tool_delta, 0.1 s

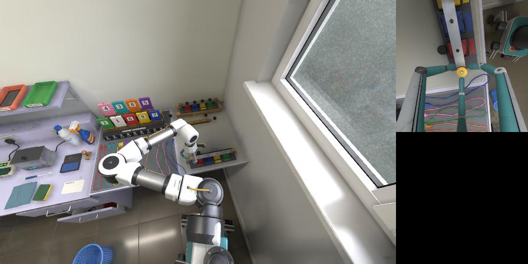R -42 933 414, 0 100 0, -48 0 -88, 36, tips 0 -24 199, 21 12 200, -22 12 199. Base. Head -84 56. Camera 998, 0 83 56, 100 0 0

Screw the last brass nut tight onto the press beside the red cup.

R500500500500500449499t500501500i500500500m501500500 B500500500 E500500
